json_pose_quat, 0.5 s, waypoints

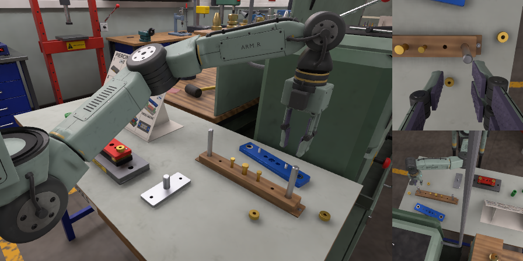R 721 -261 192, -1 1 -100, -1 -100 -1, 34. Base. Camera 198 -429 485, 65 60 -47, 68 -73 2
{"arm": {"position": [0.721, -0.261, 0.192], "rotation": [0.003, -1.000, 0.004, 0.004], "gripper": 0.034}, "base": [0.000, 0.000, 0.000]}

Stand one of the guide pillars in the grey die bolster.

{"arm": {"position": [0.729, -0.276, 0.173], "rotation": [0.000, -1.000, 0.002, 0.001]}}
